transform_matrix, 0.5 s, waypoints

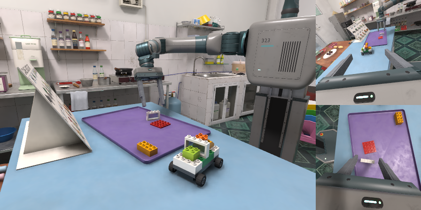R 519 -380 925, 15 39 -91, 94 -34 0, 82. L 562 303 1109, 25 -90 -35, -97 -20 -17, 128. Base. Camera 1102 204 1135, -70 -67 -26, -69 72 1
right matrix: 0.310 0.939 0.147 0.519 0.852 -0.343 0.395 -0.380 0.421 0.003 -0.907 0.925; gripper: 0.082
left matrix: -0.082 -0.966 0.246 0.562 -0.378 -0.199 -0.904 0.303 0.922 -0.167 -0.349 1.109; gripper: 0.128
base: 0.000 0.000 0.000

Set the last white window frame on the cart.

right matrix: 0.310 0.939 0.147 0.519 0.852 -0.343 0.395 -0.380 0.421 0.003 -0.907 0.870
left matrix: -0.083 -0.965 0.247 0.562 -0.378 -0.199 -0.904 0.303 0.922 -0.168 -0.348 1.109
